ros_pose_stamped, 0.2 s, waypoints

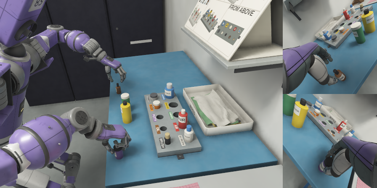R 434 -222 47, 6 1 -100, 94 33 6, 24, tips 15 25 124, 24 64 126, 6 64 125, -10 41 62. L 441 255 87, 10 -4 -99, -92 39 -11, 48, tips 15 -15 125, 24 -78 126, 7 -79 126, -10 -40 66. Base. Camera 501 -762 597, 6 85 -52, 99 -12 -8
right_pose: {position: {x: 0.4340, y: -0.2220, z: 0.0470}, orientation: {x: 0.578, y: 0.816, z: 0.021, w: 0.019}}
right_gripper: {position: 0.0240}
right_thumb: {thumb_x: 0.0150, thumb_y: 0.0247, thumb_z: 0.1243}
right_index: {index_x: 0.0241, index_y: 0.0640, index_z: 0.1257}
right_middle: {middle_x: 0.0062, middle_y: 0.0635, middle_z: 0.1250}
right_ring: {ring_x: -0.0098, ring_y: 0.0408, ring_z: 0.0618}
left_pose: {position: {x: 0.4413, y: 0.2549, z: 0.0874}, orientation: {x: -0.552, y: 0.832, z: -0.048, w: 0.031}}
left_gripper: {position: 0.0479}
left_thumb: {thumb_x: 0.0147, thumb_y: -0.0154, thumb_z: 0.1247}
left_index: {index_x: 0.0238, index_y: -0.0782, index_z: 0.1256}
left_middle: {middle_x: 0.0067, middle_y: -0.0786, middle_z: 0.1257}
left_ring: {ring_x: -0.0099, ring_y: -0.0399, ring_z: 0.0656}
base: {forward: 0.0000, left: 0.0000, turn_left: 0.000}

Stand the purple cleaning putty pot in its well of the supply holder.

right_pose: {position: {x: 0.4340, y: -0.2219, z: 0.0500}, orientation: {x: 0.578, y: 0.816, z: 0.021, w: 0.019}}
right_gripper: {position: 0.0093}
right_thumb: {thumb_x: 0.0160, thumb_y: 0.0363, thumb_z: 0.1218}
right_index: {index_x: 0.0229, index_y: 0.0570, index_z: 0.1239}
right_middle: {middle_x: 0.0061, middle_y: 0.0589, middle_z: 0.1232}
right_ring: {ring_x: -0.0098, ring_y: 0.0408, ring_z: 0.0589}
left_gripper: {position: 0.0481}
left_thumb: {thumb_x: 0.0148, thumb_y: -0.0152, thumb_z: 0.1247}
left_index: {index_x: 0.0238, index_y: -0.0784, index_z: 0.1256}
left_ring: {ring_x: -0.0099, ring_y: -0.0399, ring_z: 0.0657}
